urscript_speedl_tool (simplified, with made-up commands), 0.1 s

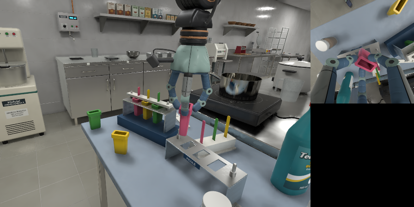R 83 164 407, 0 100 1, 26 -1 96, 31, tips 0 -22 146, 21 12 146, -22 12 146. Base. Camera 380, 1 36 93, 100 -4 0

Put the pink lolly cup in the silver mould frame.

speedl(in_tool([-0.190, -0.017, 0.012, -0.01, 0.00, 1.45]), a=5)
rq_move(225)
set_thumb([0.000, 0.000, 0.000])
set_index([0.000, 0.000, 0.000])
set_middle([0.000, 0.000, 0.000])
set_base([0.000, 0.000, 0.00])
